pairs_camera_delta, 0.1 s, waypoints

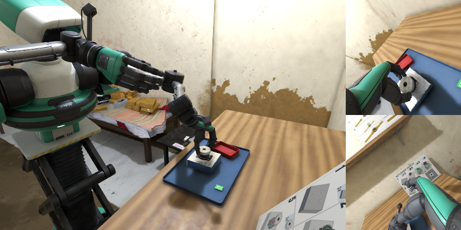R -53 -116 538, 88 17 44, 34 42 -84, 96, tips 15 -12 123, 21 106 124, 4 106 125, -13 107 122, -28 104 102. L 119 126 788, 2 92 40, -80 25 -55, 43, tips 15 -16 124, 24 -74 125, 6 -74 126, -10 -43 56, -22 -42 51. Base. Camera 502, -3 -92 -39

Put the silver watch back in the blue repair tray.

R: position x=+0 y=+0 z=+0 | L: position x=-18 y=+6 z=-21 rotation rx=+0.6 ry=+17.2 rz=+7.4 grip=-15 thumb thumb_x=-1 thumb_y=-11 thumb_z=-1 index index_x=-1 index_y=+5 index_z=-1 middle middle_x=+0 middle_y=+5 middle_z=-1 ring ring_x=+0 ring_y=+0 ring_z=+0 little little_x=+0 little_y=+0 little_z=+0 | base forward=+0 left=+0 turn_left=+0.0
